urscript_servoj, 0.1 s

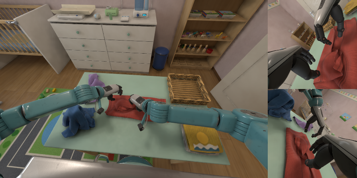R joints 56 27 -89 114 8 -59 54, 421 23 852, 23 8 -97, 70 67 22, 33, tips 15 23 124, 21 71 125, 4 71 125. L joints 42 50 -64 114 27 -41 28, 474 141 856, 23 -8 -97, -74 64 -23, 34, tips 15 -22 125, 21 -71 125, 4 -71 125. Torso joints 326. Base. Camera 137 6 1374, 61 5 -79, 9 -100 0
servoj([0.9774, 0.4675, -1.5460, 1.9851, 0.1355, -1.0312, 0.9493]) # right
rq_move(167) # right
set_thumb([0.015, 0.023, 0.124]) # right
set_index([0.021, 0.071, 0.125]) # right
set_middle([0.004, 0.071, 0.125]) # right
servoj([0.7283, 0.8749, -1.1151, 1.9947, 0.4704, -0.7155, 0.4906]) # left
rq_move(165) # left
set_thumb([0.015, -0.022, 0.125]) # left
set_index([0.021, -0.071, 0.125]) # left
set_middle([0.004, -0.071, 0.125]) # left
set_torso([0.326])
set_base([0.000, 0.000, 0.0000])

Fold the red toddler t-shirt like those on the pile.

servoj([1.0324, 0.3624, -1.5777, 1.9017, 0.2539, -0.9942, 0.8633]) # right
servoj([0.8688, 0.9029, -1.2243, 1.9049, 0.7390, -0.6259, 0.2666]) # left
